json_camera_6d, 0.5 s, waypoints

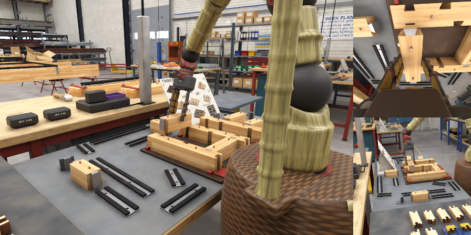R 2 -9 1111, -21 98 2, 75 18 -64, 49. Base. Camera 436, 0 -96 -27
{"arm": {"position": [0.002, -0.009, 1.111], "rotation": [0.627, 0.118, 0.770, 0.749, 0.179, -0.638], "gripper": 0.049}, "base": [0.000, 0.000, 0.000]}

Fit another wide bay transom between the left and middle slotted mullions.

{"arm": {"position": [0.000, 0.001, 1.114], "rotation": [0.627, 0.118, 0.770, 0.749, 0.180, -0.638], "gripper": 0.037}, "base": [0.000, 0.001, 0.000]}
